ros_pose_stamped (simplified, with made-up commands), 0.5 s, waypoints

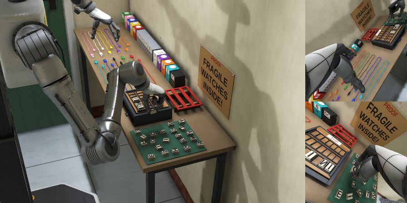R 506 -116 102, -6 0 -100, 100 5 -6, 10, tips 15 32 134, 16 68 135, 7 48 68, -11 46 60. L 425 360 238, 0 0 -100, -91 42 0, 104, tips 9 10 133, 25 -112 135, 6 -113 135, -11 -113 131. Base. Camera 38 -1388 1048, 29 78 -56, 94 -34 0
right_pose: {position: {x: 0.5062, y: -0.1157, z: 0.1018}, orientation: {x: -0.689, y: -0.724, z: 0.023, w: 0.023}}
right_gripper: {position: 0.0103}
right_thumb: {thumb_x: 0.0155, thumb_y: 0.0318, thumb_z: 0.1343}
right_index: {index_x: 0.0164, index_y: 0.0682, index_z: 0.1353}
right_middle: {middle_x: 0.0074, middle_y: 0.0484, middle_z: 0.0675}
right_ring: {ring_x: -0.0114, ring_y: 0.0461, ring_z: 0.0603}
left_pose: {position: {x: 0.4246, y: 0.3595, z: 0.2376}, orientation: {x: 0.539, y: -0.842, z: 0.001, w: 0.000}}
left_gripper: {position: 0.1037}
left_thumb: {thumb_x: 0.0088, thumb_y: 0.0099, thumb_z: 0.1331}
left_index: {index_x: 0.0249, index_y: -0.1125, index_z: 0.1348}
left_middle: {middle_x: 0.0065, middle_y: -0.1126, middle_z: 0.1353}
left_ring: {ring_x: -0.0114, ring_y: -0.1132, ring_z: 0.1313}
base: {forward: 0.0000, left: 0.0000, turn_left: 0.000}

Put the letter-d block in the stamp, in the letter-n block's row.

right_pose: {position: {x: 0.4828, y: 0.0099, z: 0.1068}, orientation: {x: -0.701, y: -0.712, z: 0.026, w: 0.027}}
right_gripper: {position: 0.0000}
right_thumb: {thumb_x: 0.0153, thumb_y: 0.0400, thumb_z: 0.1324}
right_index: {index_x: 0.0172, index_y: 0.0613, index_z: 0.1337}
right_middle: {middle_x: 0.0074, middle_y: 0.0486, middle_z: 0.0673}
right_ring: {ring_x: -0.0116, ring_y: 0.0463, ring_z: 0.0604}
left_pose: {position: {x: 0.4245, y: 0.3596, z: 0.2377}, orientation: {x: 0.539, y: -0.842, z: 0.001, w: 0.000}}
base: {forward: -0.0005, left: -0.0006, turn_left: 0.000}
